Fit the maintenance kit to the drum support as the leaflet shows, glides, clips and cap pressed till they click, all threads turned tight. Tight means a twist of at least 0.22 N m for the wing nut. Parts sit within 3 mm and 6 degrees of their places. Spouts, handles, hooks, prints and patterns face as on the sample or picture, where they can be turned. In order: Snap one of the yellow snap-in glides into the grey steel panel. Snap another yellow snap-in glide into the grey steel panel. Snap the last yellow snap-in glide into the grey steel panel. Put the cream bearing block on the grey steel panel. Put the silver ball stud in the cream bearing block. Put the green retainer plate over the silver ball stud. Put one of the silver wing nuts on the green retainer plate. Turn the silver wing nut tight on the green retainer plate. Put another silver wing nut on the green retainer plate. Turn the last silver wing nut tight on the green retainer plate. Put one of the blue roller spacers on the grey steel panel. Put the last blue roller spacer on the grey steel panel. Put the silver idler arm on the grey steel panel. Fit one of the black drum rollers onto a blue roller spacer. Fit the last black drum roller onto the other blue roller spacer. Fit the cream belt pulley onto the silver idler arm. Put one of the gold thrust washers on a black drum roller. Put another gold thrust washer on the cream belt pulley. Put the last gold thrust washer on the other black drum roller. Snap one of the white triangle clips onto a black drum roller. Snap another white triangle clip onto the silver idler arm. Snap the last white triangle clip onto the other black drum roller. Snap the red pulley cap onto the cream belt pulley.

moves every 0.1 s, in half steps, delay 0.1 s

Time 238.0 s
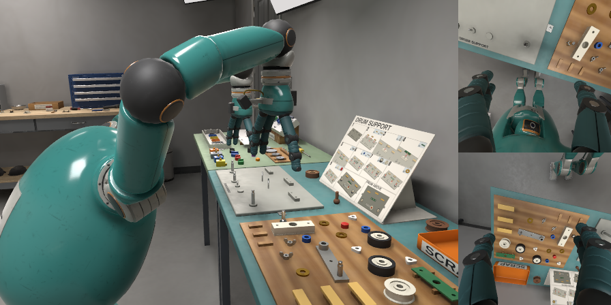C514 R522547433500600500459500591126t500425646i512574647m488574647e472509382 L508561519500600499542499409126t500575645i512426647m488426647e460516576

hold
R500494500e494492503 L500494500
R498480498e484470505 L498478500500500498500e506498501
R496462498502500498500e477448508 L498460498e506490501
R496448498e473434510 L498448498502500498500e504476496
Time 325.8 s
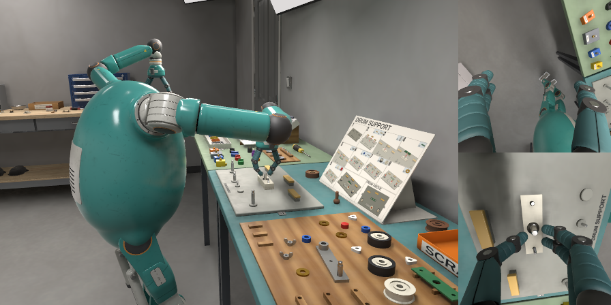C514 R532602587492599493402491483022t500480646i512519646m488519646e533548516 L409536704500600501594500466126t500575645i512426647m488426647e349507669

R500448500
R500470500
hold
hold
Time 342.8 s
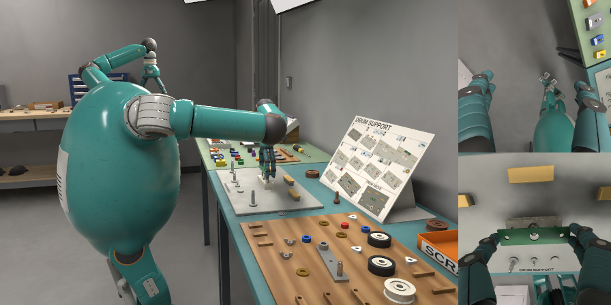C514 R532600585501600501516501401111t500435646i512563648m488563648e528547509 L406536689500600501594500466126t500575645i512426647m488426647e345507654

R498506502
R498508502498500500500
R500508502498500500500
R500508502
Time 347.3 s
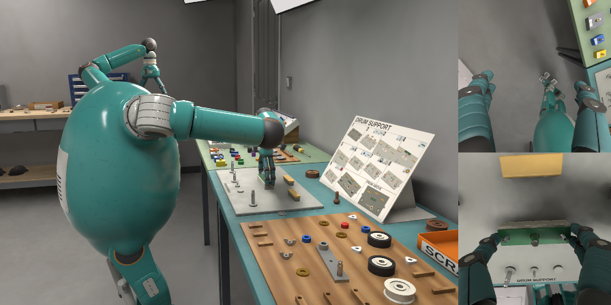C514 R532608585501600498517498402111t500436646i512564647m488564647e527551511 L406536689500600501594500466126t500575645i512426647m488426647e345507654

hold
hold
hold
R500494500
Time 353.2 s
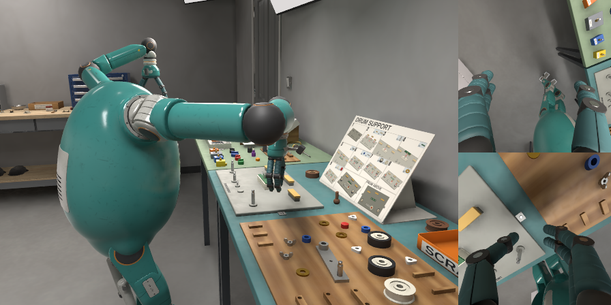C514 R535591511498600495459495409036t500467646i512520647m488520647e517533444 L406536689500600501594500466126t500575645i512426647m488426647e345507654

R503500419498520498500t500512500m500497500
R501500420498520498500t500503499i500496499m500496499
R499500420498518500500t500516494i500486495m500486495
R495500418498518500500t500503500i500499500m500499500
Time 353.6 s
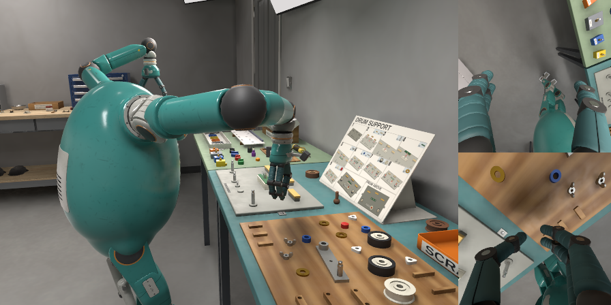C514 R535592494499600494446494416021t500478645i512516646m488516646e506522432 L406536689500600501594500466126t500575645i512426647m488426647e345507654

R491500418498518498500t500513496i500492497m500492497
R487500421498518498500t500496503i500506502m500506502
R485500421498520500500t500497502
R485502421498520500500m500506502
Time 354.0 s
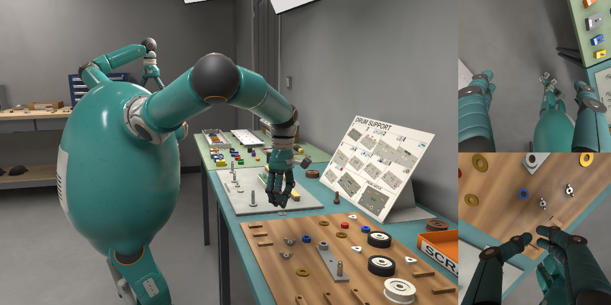C514 R532592476498600493435493424009t500486644i512512645m488511645e493507426 L405536689500600501594500466126t500575645i512426647m488426647e345507654

R485502421498518498500t500498501
R483504421498518498500
R483510423498518498500
R487526437498518500500
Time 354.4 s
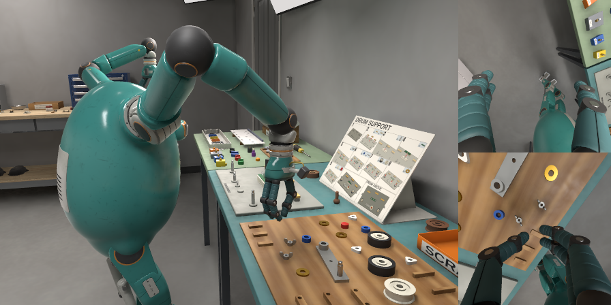C514 R529592459498600492425493434016t500482645i512516646m488516646e481494426 L406536689500600501594500466126t500575645i512426647m488426647e345507654

R492540455498516500500
R496546474
R499542492500504500500
R498532500
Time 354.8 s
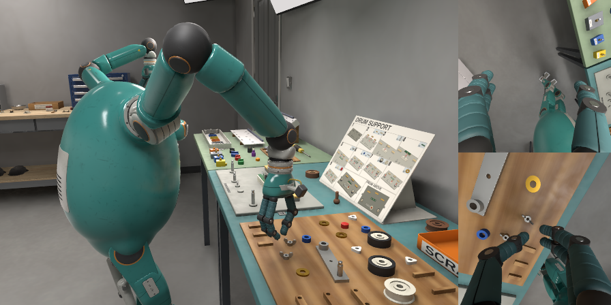C514 R527601451497600491420493441016t500482645i512516646m488516646e480493427 L406536689500600501594500466126t500575645i512426647m488426647e345507654

R500520500
R500512500
hold
hold
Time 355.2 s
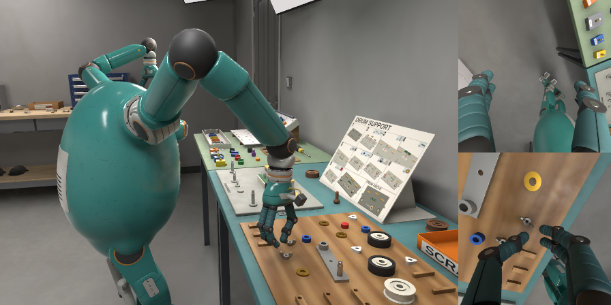C514 R527605451497600491419493442016t500482645i512516646m488516646e482496426 L406536689500600501594500466126t500575645i512426647m488426647e345507654

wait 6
R500496500
R500494500
R500494500
R500498500
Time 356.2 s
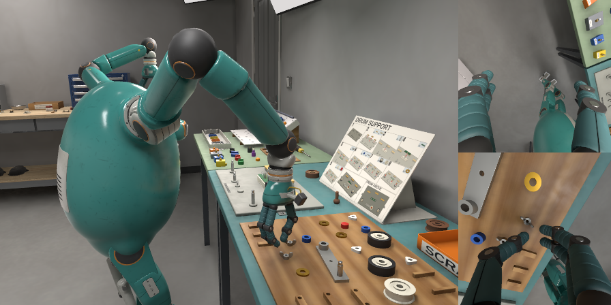C514 R527604451497600491419493442016t500482645i512516646m488516646e482495426 L406536689500600501594500466126t500575645i512426647m488426647e345507654

hold
hold
R502516498
R502532498
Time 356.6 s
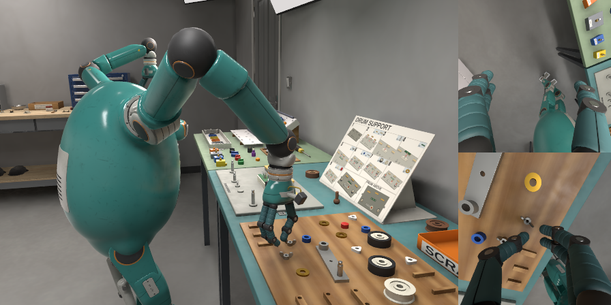C514 R527604451497600491419493442016t500482645i512516646m488516646e482495426 L406536689500600501594500466126t500575645i512426647m488426647e345507654

R502534498
R502528500500500498500
R502522500
R500516500
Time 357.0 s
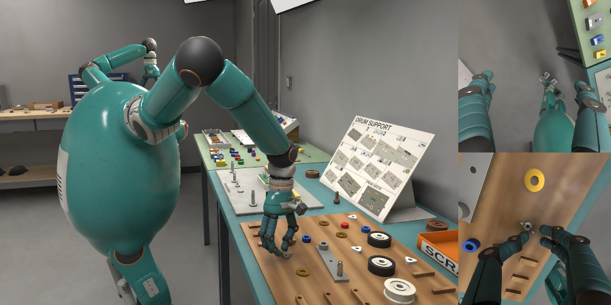C514 R528611450498600491419493441016t500482645i512516646m488516646e485499426 L406536689500600501594500466126t500575645i512426647m488426647e345507654

R500508500
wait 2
Rt500504500i500497500m500497500
Rt500505500i500496500m500496500
Rt500505500m500496500
